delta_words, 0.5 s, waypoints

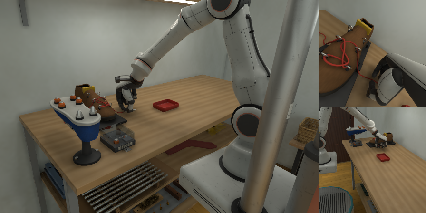R -155 439 1007, 1 100 0, -59 0 81, 3, tips 24 49 155, 25 84 157, 9 62 105, -14 57 94, -30 55 85. Base. Camera 445, 2 37 93, 100 -4 0

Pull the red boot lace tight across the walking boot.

R left 1 down 10 away 1 ccw 1 open 1t500500500i500500500m500500500r500500500l501500499 B500500500
